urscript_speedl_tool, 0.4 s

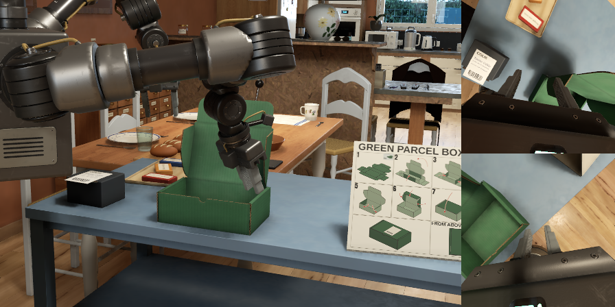R 60 375 1344, 33 91 26, 62 1 -78, 26. L -182 257 1650, 8 95 29, 100 -7 -6, 65. Base. Camera 1314, 0 22 98, 100 -2 0

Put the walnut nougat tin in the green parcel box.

speedl(in_tool([0.000, 0.000, 0.000, 0.00, 0.00, 0.00]), a=5) # right
rq_move(195) # right
speedl(in_tool([0.129, -0.029, 0.163, 0.34, 0.01, -0.96]), a=5) # left
rq_move(103) # left
set_base([0.000, 0.000, 0.000])
